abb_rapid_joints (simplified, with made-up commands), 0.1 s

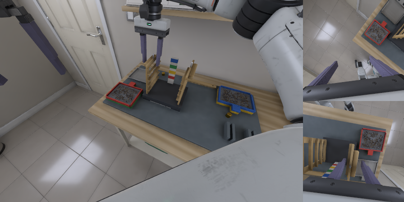R joints 111 22 -102 58 -71 97 -100, 583 -180 203, 1 2 -100, 71 71 2, 60. L joints 136 33 -115 83 -53 98 -136, 467 200 293, 0 0 -100, 0 -100 0, 128. Torso joints 366. Base. Camera 143 -26 451, 61 -22 -76, -33 -94 0
T_ROB_R: MoveAbsJ [111.5,22.0,-101.7,57.7,-70.9,96.6,-100.0], v10, fine, tool0;
T_ROB_R: g_MoveTo 60.1;
T_ROB_L: MoveAbsJ [136.0,32.8,-114.9,82.8,-53.2,97.8,-135.9], v10, fine, tool0;
T_ROB_L: g_MoveTo 128.0;
Set_torso [366.1];
Set_base [0.0,0.0,0.0];

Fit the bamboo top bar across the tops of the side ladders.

T_ROB_R: MoveAbsJ [112.0,22.0,-101.4,57.8,-70.7,97.1,-99.8], v20, fine, tool0;
T_ROB_L: MoveAbsJ [136.1,32.8,-114.9,82.9,-53.2,97.8,-135.9], v10, fine, tool0;
Set_base [0.1,0.0,0.0];
